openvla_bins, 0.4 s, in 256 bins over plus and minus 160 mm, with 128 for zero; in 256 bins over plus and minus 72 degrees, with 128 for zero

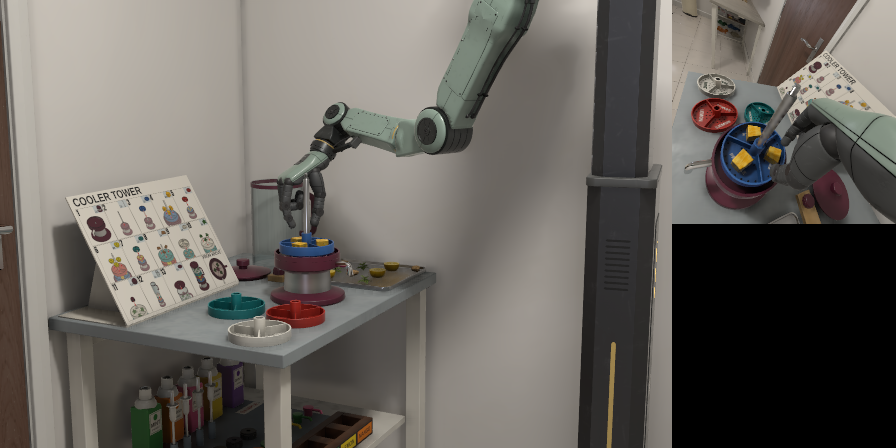R -77 -9 2197, 6 100 5, -91 8 -41, 21, tips 19 28 148, 20 84 150, 8 52 89, -13 49 80. Camera 548, -1 -98 -17

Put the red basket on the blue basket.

139 123 137 125 139 128 47 128 128 128 128 128 128 128 128 128 128 128 128
